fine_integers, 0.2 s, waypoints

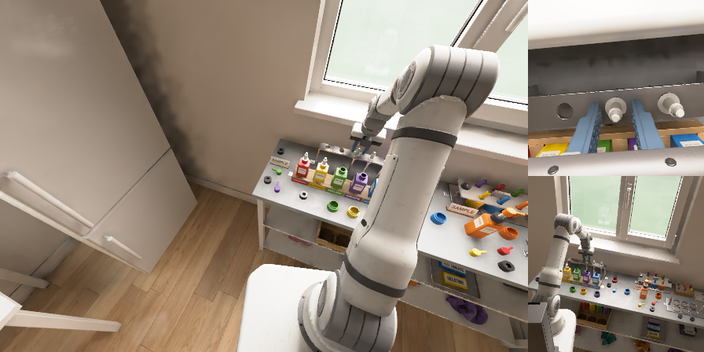R 653 -154 143, 16 -4 -99, -25 -97 0, 31. Base. Camera -1 159 750, 61 7 -79, 12 -99 0
65293,-15419,14295,30823,-3969,2593,3075,0,0,0

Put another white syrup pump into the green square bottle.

65267,-15396,13570,30806,-3972,2639,3075,-6,0,-1
